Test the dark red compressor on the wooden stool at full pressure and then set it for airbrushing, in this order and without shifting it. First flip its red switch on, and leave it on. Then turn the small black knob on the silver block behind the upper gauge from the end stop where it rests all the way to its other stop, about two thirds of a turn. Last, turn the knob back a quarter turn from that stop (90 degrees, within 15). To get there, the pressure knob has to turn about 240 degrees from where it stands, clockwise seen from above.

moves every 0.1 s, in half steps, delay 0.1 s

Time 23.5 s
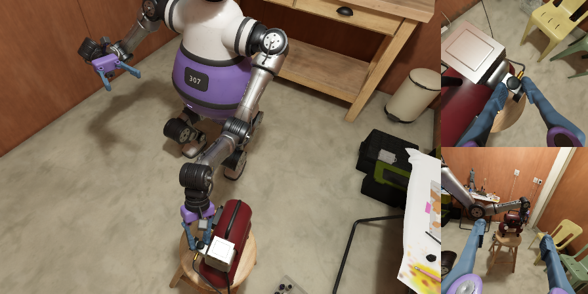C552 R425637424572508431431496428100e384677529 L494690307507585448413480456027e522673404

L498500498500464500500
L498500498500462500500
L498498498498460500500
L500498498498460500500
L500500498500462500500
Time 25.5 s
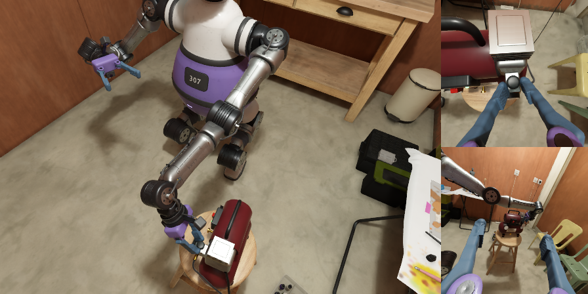C552 R425637424572508431431496428100e384677529 L494690306544585470475480405022e510644391

L500500500498540500500
L500500500498540500500
L500500500498540500500e512554529
L500500500500540500500
L500500500500540500500
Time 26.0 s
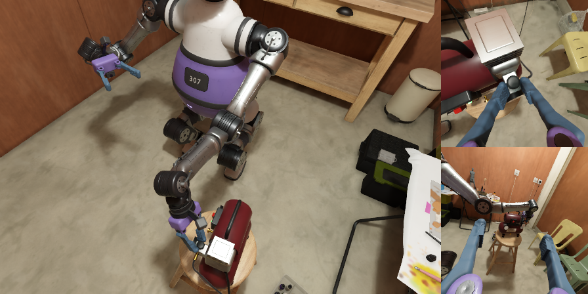C552 R425637424572508431431496428100e384678529 L494690307530585457443479420022e513661399

L500500500500540500500
L500500500498540500500
L500500500498540500500
L500500500500540500500
L500500500500536500510
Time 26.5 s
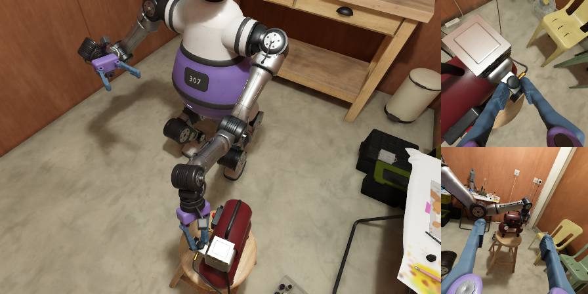C552 R425637424572508431431496428100e384678529 L494690307512585449418479446022e519670404

L500500498498522500505
hold
L502500500500502498500
L502500500500498498500
L500500500500484500500
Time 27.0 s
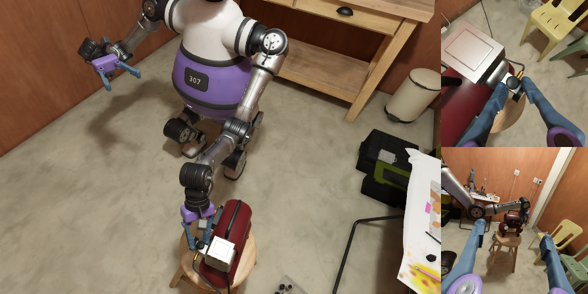C552 R425637424572508431431496428100e384678529 L494690307506585447412479458027e522673404

L498500498500470502500
L498500498500462500500
L498500498500460500500
L498500498500462500500
L498498498500462500500
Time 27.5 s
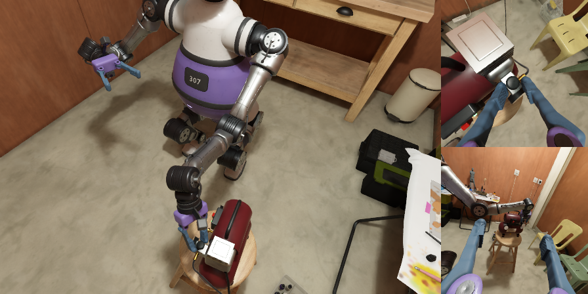C552 R425637424572508431431496428100e384678529 L494690307521585451429479433027e517668403

L498498498500462500500
L498500498500462500500
L500500498500462500500
L500500498500462500500
L500500498500462500500
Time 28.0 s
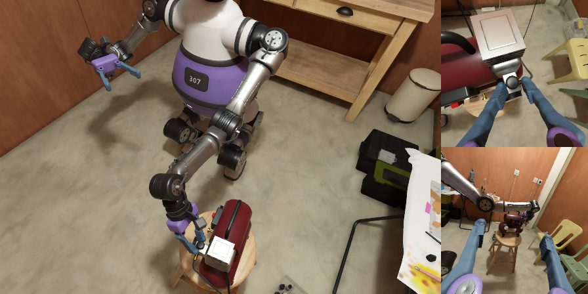C552 R425637424572508431431496428100e384678529 L493690306537585462458479412027e512657397

L500500498500464500500
L500502498500478500500
hold
L500502500
L500502500500502502491
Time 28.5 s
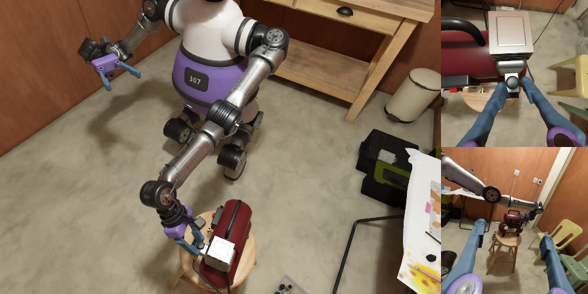C552 R425637424572508431431496428100e384678529 L494690306545584471477479405027e509643391

hold
L500502500500500500500
hold
hold
hold
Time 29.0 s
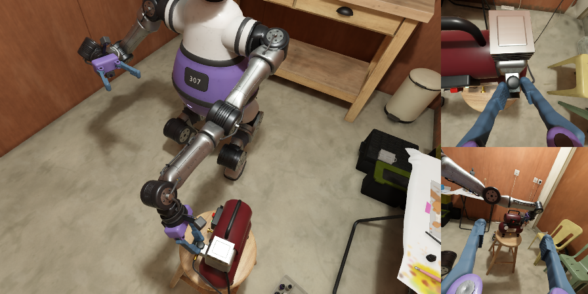C552 R425637424572508431431496428100e384678529 L494690306544585471477479405022e510643391

L498500498500516500493
L498500500500534500504
L500500500500540500500
L500500500498540500500
L500500500498540500500e512552529
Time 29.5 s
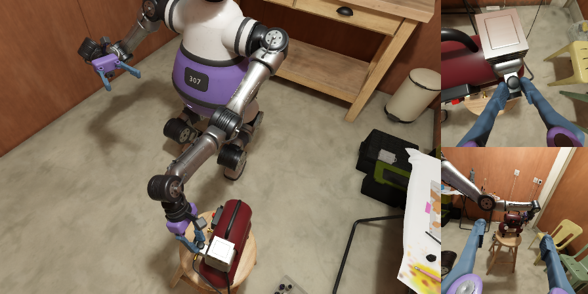C552 R425637424572508431431496428100e384678529 L494690307537585462456480412022e511655396

L500500500498540500500
L500500500500540500500
L500500500500540500500
L500500500498540500500
L500500500498540500500
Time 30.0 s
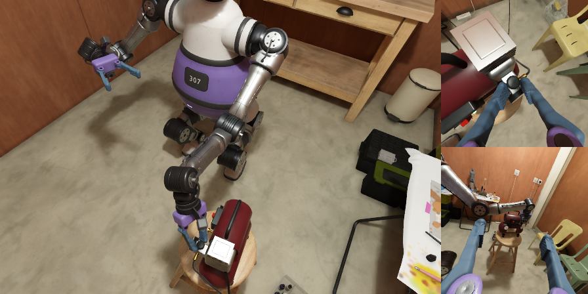C552 R425637424572508431431496428100e384677529 L494690307520585451427479435022e516667402

L500500500500540500500
L500500500500536500500
L500500500498522500500
L500500498498510498500
hold
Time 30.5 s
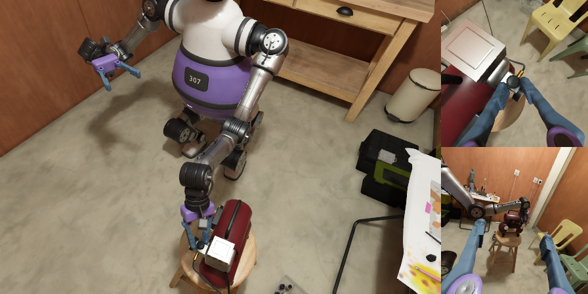C552 R425637424572508431431496428100e384677529 L494690308505585447412479457022e521673405

hold
L500500498500518500500
L502500498500532500500
L501500496500524500500
hold
